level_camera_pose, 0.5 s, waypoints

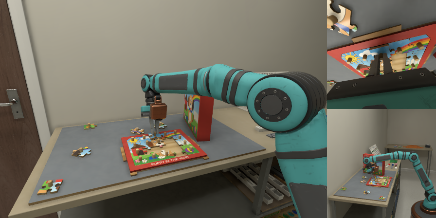R -36 352 731, 8 93 -35, 95 4 31, 10. Camera 400, 0 31 95, 100 -1 0
R491588433508593465595504531010

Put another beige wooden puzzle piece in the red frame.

R491588433501593462595511530000
